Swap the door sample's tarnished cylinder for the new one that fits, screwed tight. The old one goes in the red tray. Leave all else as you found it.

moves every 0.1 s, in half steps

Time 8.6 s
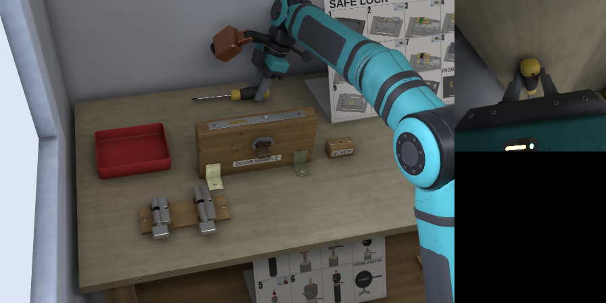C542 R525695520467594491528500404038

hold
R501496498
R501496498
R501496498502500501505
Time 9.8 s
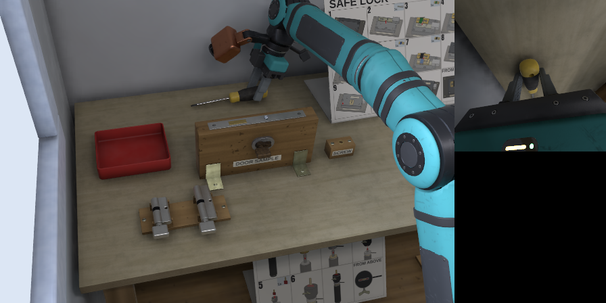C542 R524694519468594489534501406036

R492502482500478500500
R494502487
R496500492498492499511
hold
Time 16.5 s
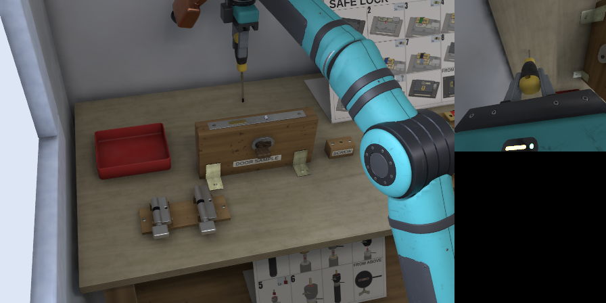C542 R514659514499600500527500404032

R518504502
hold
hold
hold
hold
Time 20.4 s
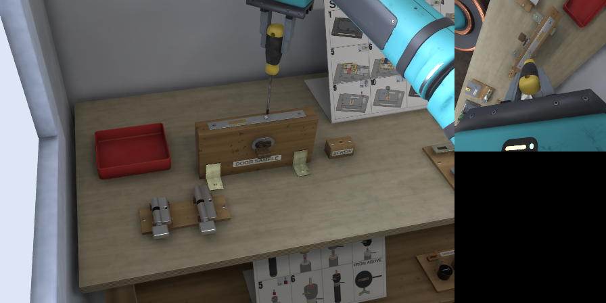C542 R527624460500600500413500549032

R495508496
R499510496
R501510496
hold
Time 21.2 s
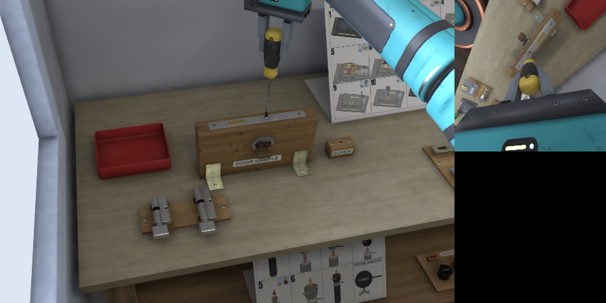C542 R526625460500600500408500540032

R496502499499414502500
R494504498499408502500
R495504496499408502500
R493504495500408500500
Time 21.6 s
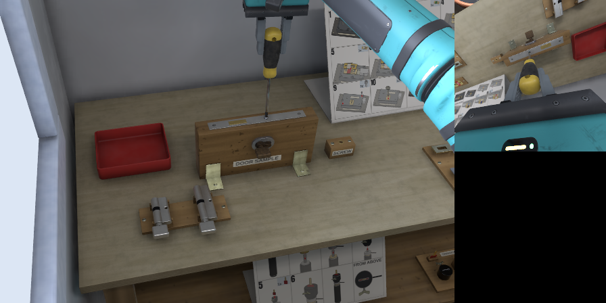C542 R525626460500600500401500485032

R495502496499408502500
R496502494499408502500
R496502494499408502500
R493502491500406500500
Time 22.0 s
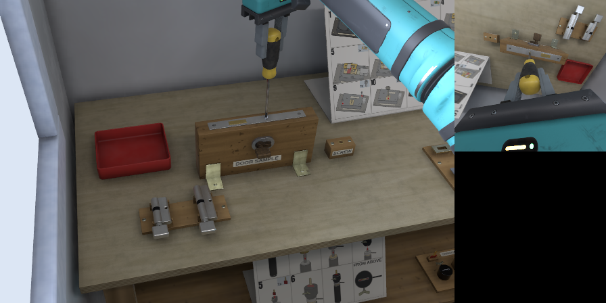C542 R525626459500600500425500434032

R494502492500406500500
R495502490500406500500
R499502491499408502500
R498502493497408501500
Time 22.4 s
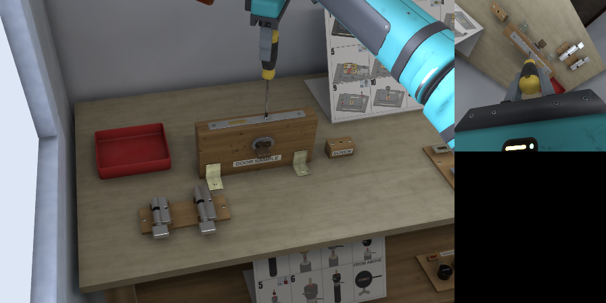C542 R524626458500600501474501404032

R500502494497408501500
R500502494497408501500
R501502490499408502500
R503502491499408502500
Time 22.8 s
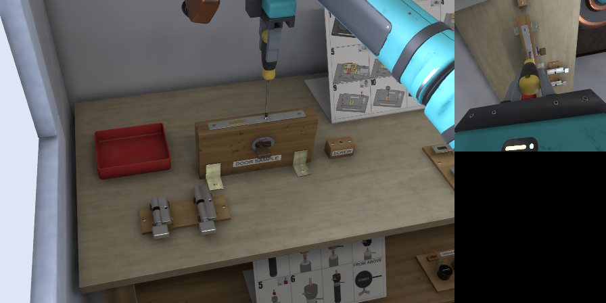C542 R524626457500600500530500405032

R501502490500408500500
R501502492498408499500
R502502494498408499500
R506502496497408501500
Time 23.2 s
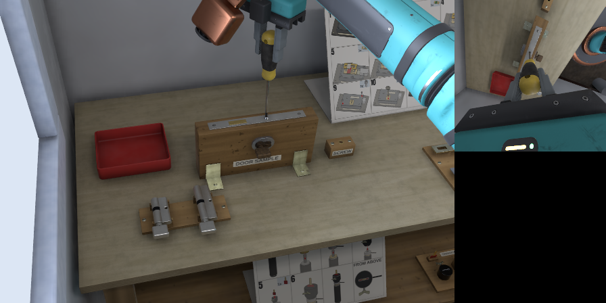C542 R524626456501600500577500437032

R506502496497408501500
R506502494499414502500
R502502494500440500500
hold
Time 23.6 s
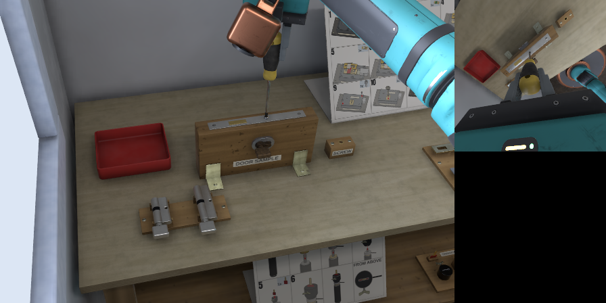C542 R525626456500600501598500478032

hold
hold
hold
R501488496499500502505
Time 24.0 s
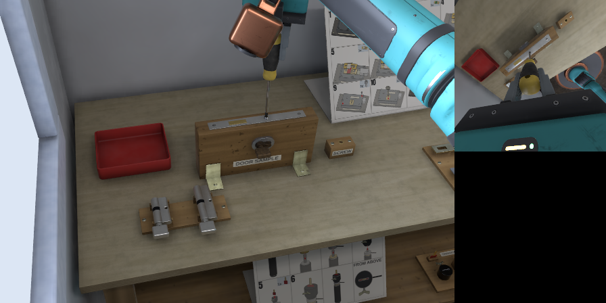C542 R525626456500600501598500479032

R497476501497502501500
R491468520494514504500
R477472545490528505500
R467486573484546509500
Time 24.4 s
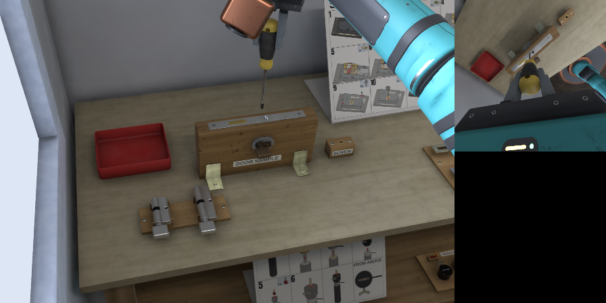C542 R523621461498600496595501469032

R455496590481558510500
R452512600481562512500
R449526596483560513500
R454548592484556515500
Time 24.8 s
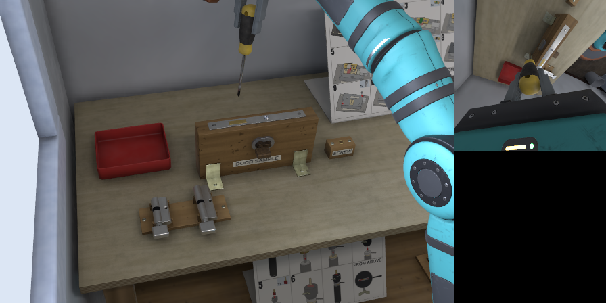C542 R514624479487598487577501436032

R456562588486552516500
R454574581490548516500
R450580580491546514500
R451582576493546514500
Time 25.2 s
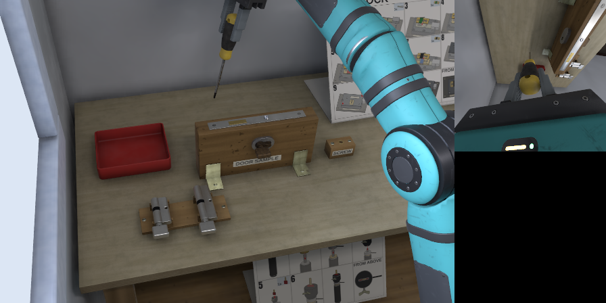C542 R505638494474595485554501416032

R455584579492544516500
R457584578492544516500
R461582573493540514500
R475578553494528511500
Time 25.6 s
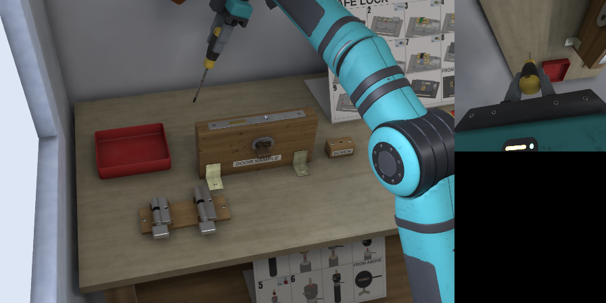C542 R497653508462592488530500405032

R491570526498514506500
R523558513
R554550511
R572550517
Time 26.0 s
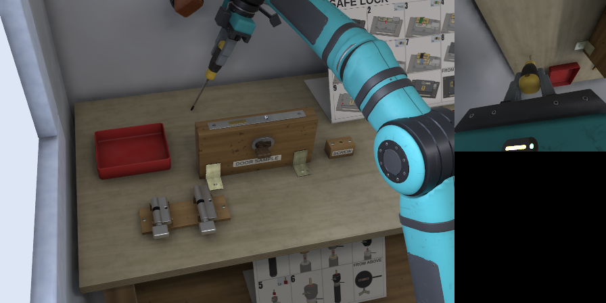C542 R502664511459590489527500404032

R576560519
R568570518
R561574513
R552578510
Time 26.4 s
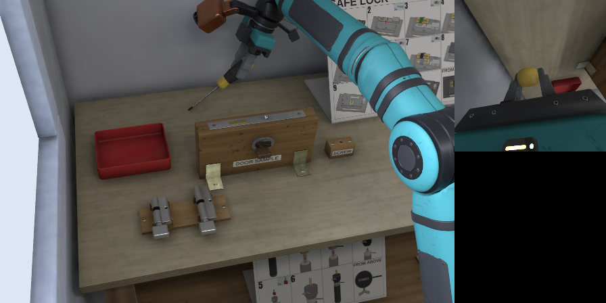C542 R514676515460591488527500404032

R544580507
R532574505
R520566503
R513552500
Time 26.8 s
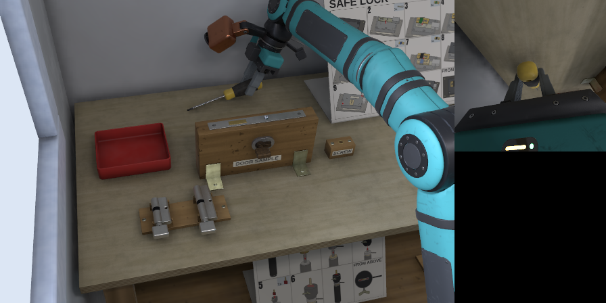C542 R519690516460591489527500404032

R509542499
R507524498
R503508497501500498524
hold
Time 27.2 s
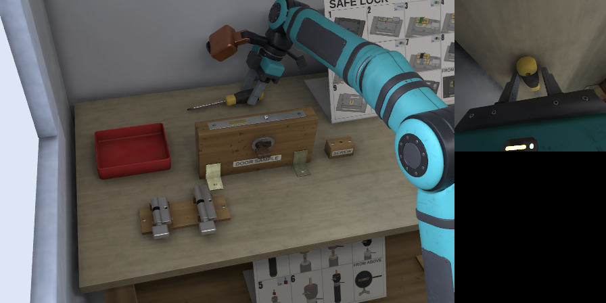C542 R520695517460591489527500404055

hold
hold
hold
hold
R508470501
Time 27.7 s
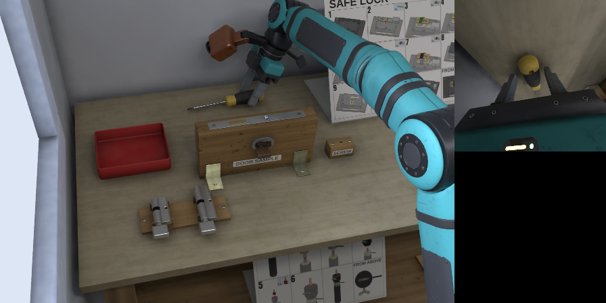C542 R520694516461591489527500404056

R517442500502504501500
R521416488501518498500
R521406471501536496500
R519398452500554494500
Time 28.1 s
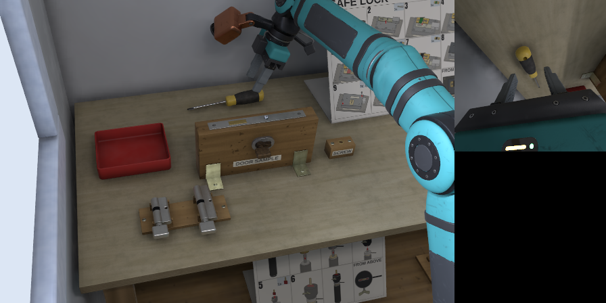C542 R524681514461592494513500401056

R520394439500568494462
R520392433498576493500
R519396430499580491500
R516406431497584490500
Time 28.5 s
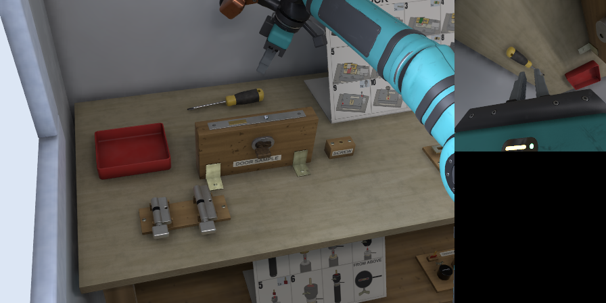C542 R527662503467594510467499406018

R513420434496590492500
R512444438494598494500
R508466443491604495500
R504484446489608494500
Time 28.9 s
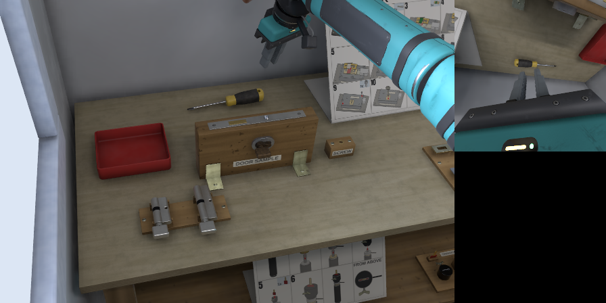C542 R529653492481596522418497443018

R502494448489610496500
R501498445489612496500
R501500443489614496500
R498502442488618498500
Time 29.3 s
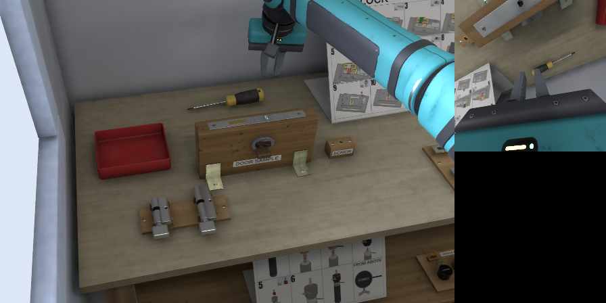C542 R529653483499598522401497510018

R496502441487620500500
R494502439488622504500
R495502437488622509500
R493502436492622512500
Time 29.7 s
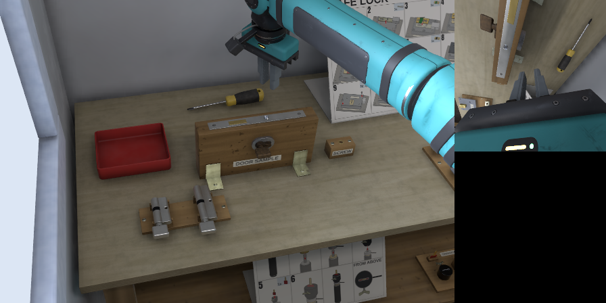C542 R528654472508599512435496576018

R493500438492622512500
R490500439493622513500
R490502439493622514500
R490512445495620515500
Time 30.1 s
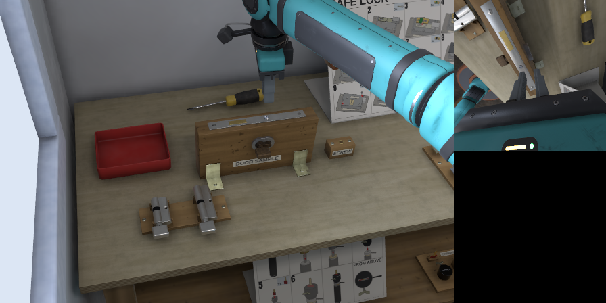C542 R526655462505600503506496600018

R491526459495616513500
R494530475497588509500
R496520488498548506500
R500506494499516504500
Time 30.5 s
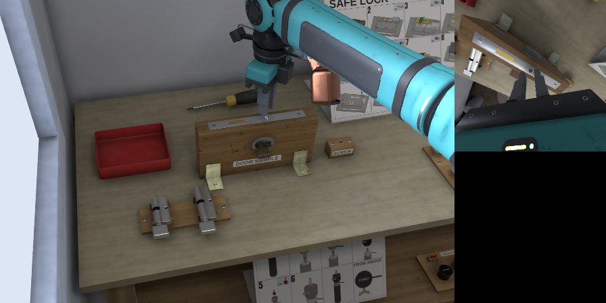C542 R525659458501600501552499585018

hold
hold
hold
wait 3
R501506498
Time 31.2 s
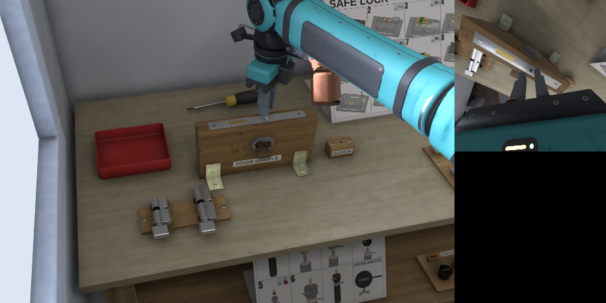C542 R525659458500600500552500585018

R501516498
R501522498
R501520498
R501516498
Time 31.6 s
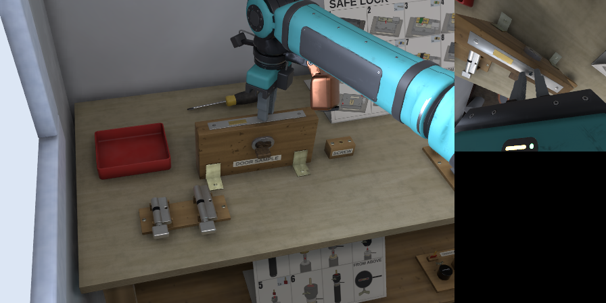C542 R525663458500600500552500585018

R501512496
hold
hold
R501498498501456498482
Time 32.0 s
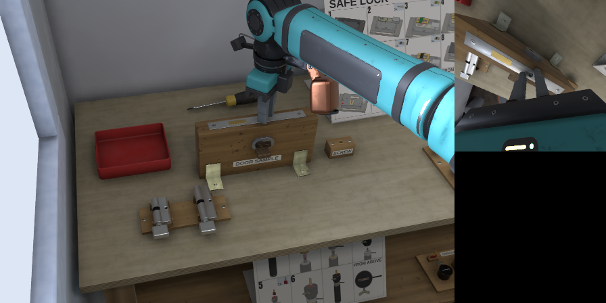C542 R525665458500600500552500585018

R501496498501410498500
R501496498498378499500
R501496496500370500500
R501496496500370500500
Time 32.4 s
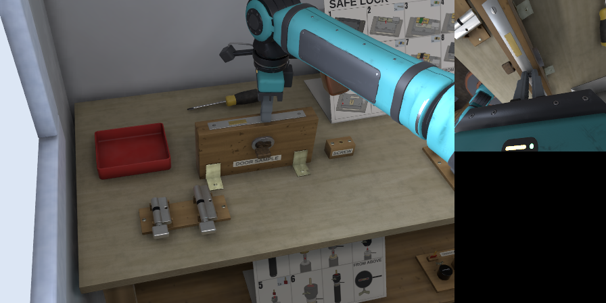C542 R526665458500600499491501600008

R501496498500370500500
R501494498500370500500
R501494498502372501500
R501494498501372503500
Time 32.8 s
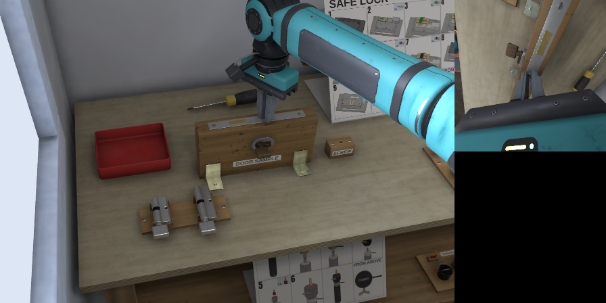C542 R526664458501600499421501562008

R499494497501372503500
R498494499501370503500
R498494499502370501500
R498494499501370503500
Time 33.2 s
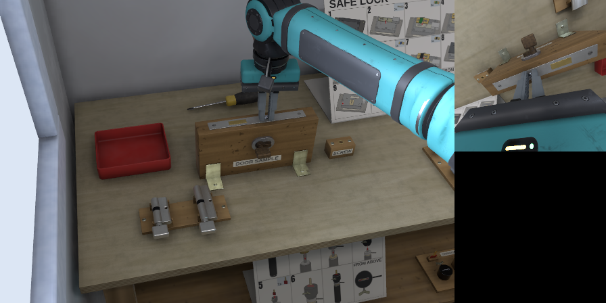C542 R526664458501600500401501486008

R498494499499372502500
R498494499499372502500
R498494499499372502500
R498494499501370503500
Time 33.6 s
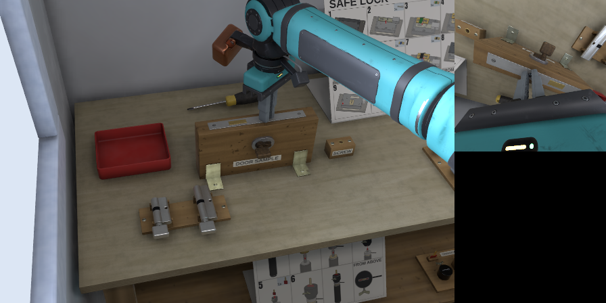C542 R526664458502600500442501419008

R496494499499370504500
R496494499499370504500
R497494497499372502500
R497494497499372502500
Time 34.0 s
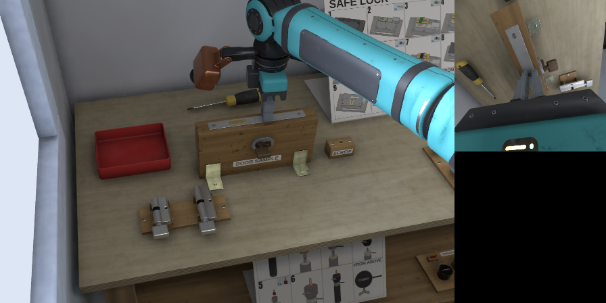C542 R526664458501600500519500402008

R497494497499370502500
R497494497497370501500
R497494497497370501500
R497494497497372501500
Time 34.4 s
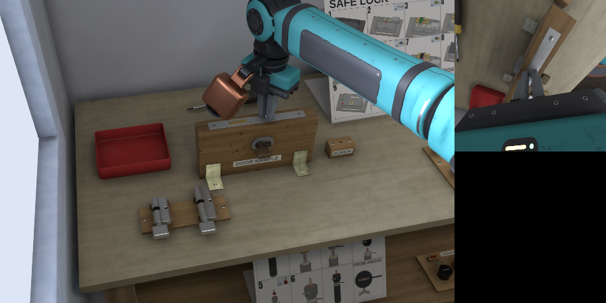C542 R526664458501600500585500447008

R498494495499372502500
R498494495500428500500
R498494495500514500500
R498494495500590500510
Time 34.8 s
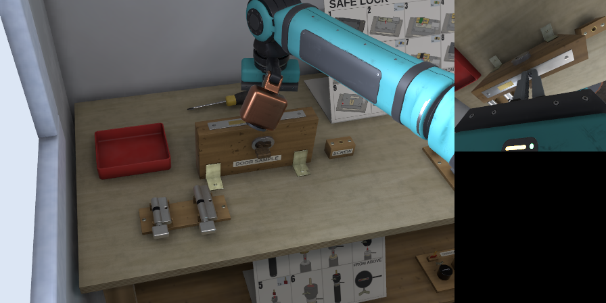C542 R526664458501600500600499491008

R498496495499622502508
R499496496501630503500
R503498499502630501500
R503498499502630501500
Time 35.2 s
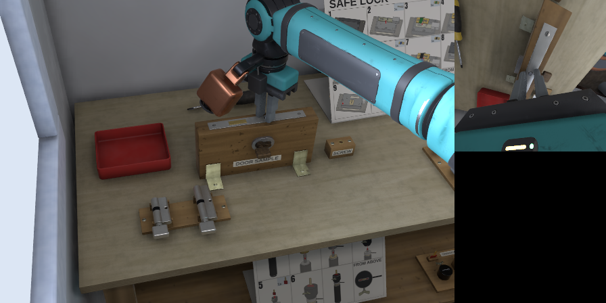C542 R525664458500600500565500424016

R501498498500630500500
R501498498502630501500
R499496496502628501500
R499496496502628501500
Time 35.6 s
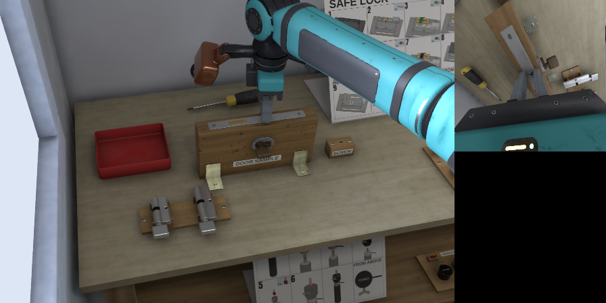C542 R526664458501600500489500401016

R501496496502628501500
R501498498502630501500
R501498498502630501500
R501498496502630501500
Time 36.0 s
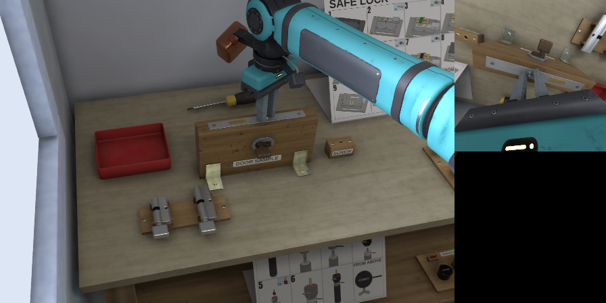C542 R526664458500600500420500440016

R501498496500628500500
R501498496501628498500
R499498497501628498500
R499498497501630498500
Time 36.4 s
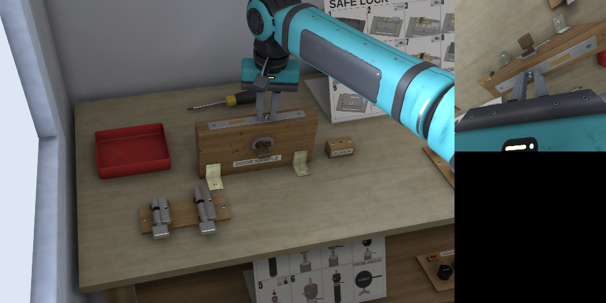C542 R526664458500600500401500516016

R499496497500630500500
R501496498500628500500
R501496498500628500500
R501498498501628498500
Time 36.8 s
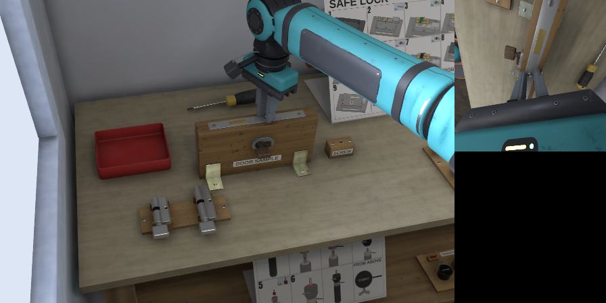C542 R526664458500600500444500583016

R501498496501630498500
R501498496500630500500
R501498496500630500500
R501498498500616500500
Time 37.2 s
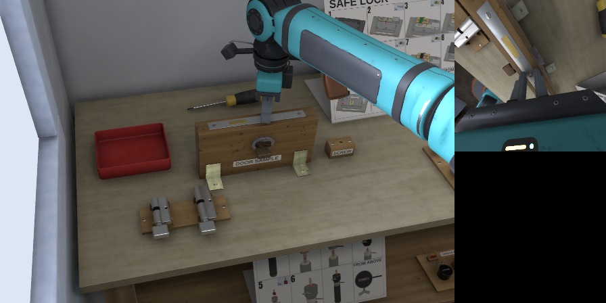C542 R526664458500600500522500598016

R501498498500574500500
R501496498500532500500
hold
hold
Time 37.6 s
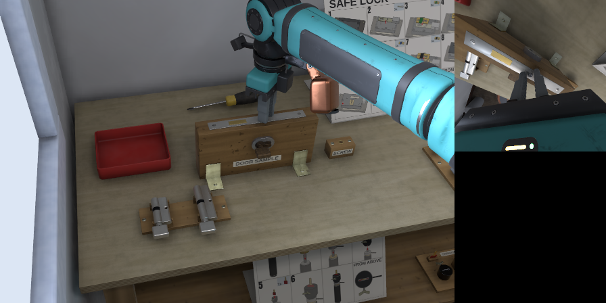C542 R526664458500600500553500585016

hold
R499498497500454500484
R499498497500410500500
R501498498500378500500
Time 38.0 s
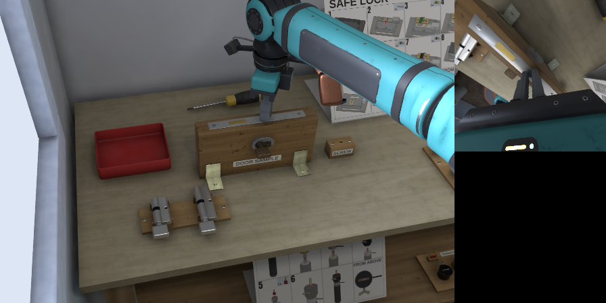C542 R526664458500600500521500598008

R501498496500372500500
R501498496500370500500
R501498498500370500500
R501498498500370500500
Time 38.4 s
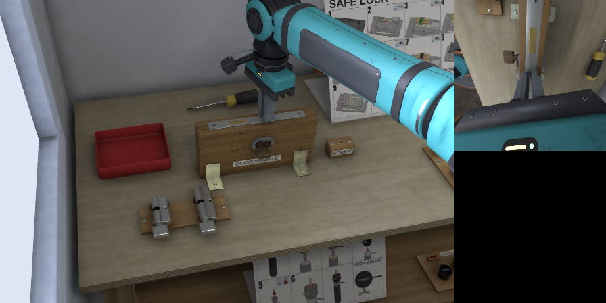C542 R526664458500600499444501583008

R501498498502372501500
R501498498502372501500
R499498497501372503500
R498496499499370502500
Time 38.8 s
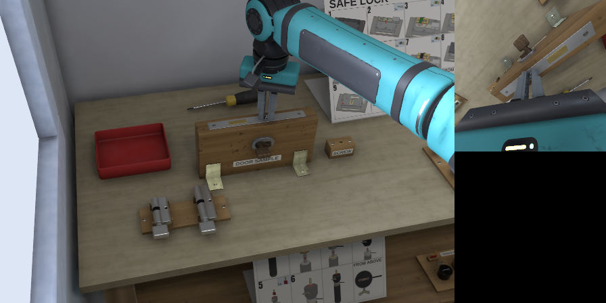C542 R526664458501600500401501516008

R498496499499370502500
R498496499501370503500
R498496499501372503500
R498496499501372503500
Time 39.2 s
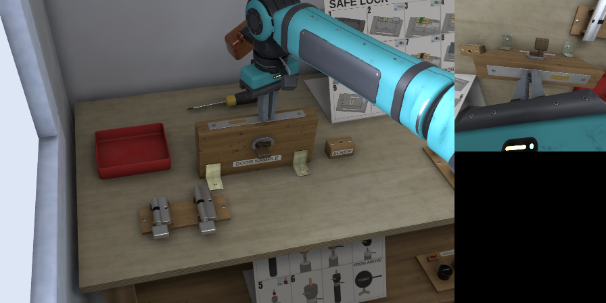C542 R526664458501600500420501440008

R498496499499370502500
R496496499499370502500
R496496499499370502500
R496496499499372504500
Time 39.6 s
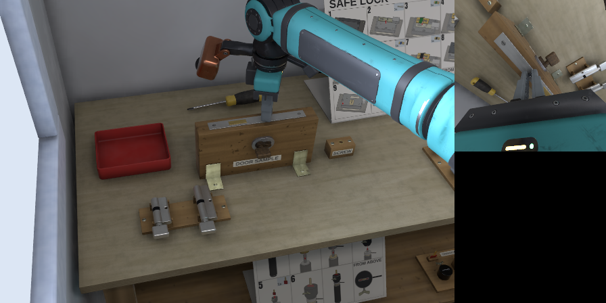C542 R526664458502600500489500401008

R497496497499372504500
R497496497499372502500
R497496497499370502500
R497496497497370501500
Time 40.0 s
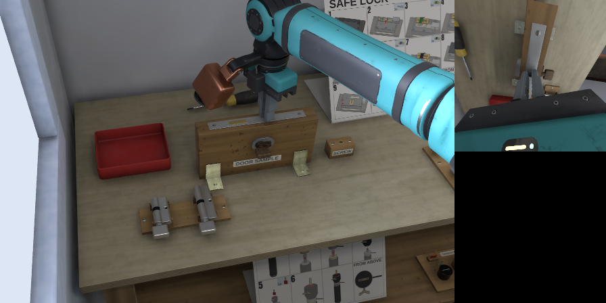C542 R526664458501600501565500424008

R497496497497370501500
R497496497498372499500
R497496497500372500500
R497496497500428500500
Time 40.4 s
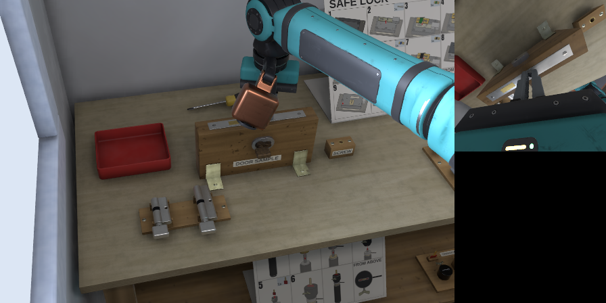C542 R526664458501600500600499493008

R499496497499514502500
R499496497499590502510
R499496497501622503508
R499498496502630501500
